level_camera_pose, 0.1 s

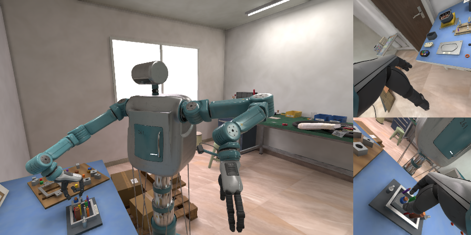R -486 505 729, 1 100 0, 84 0 55, 18, tips 15 24 125, 15 70 126, 6 43 74. L 141 358 437, 0 100 0, 0 0 100, 96, tips 15 12 123, 21 -106 124, 4 -106 125. Base. Camera 606, 0 19 98, 100 2 0
R378626432501600500584500555018t500500500i500500500m500500500 L535590359500600500500500600096t500500500i500500500m500500500 B500500500

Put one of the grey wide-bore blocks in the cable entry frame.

R379626432501600500584500555011t500502500i500497500m500500501
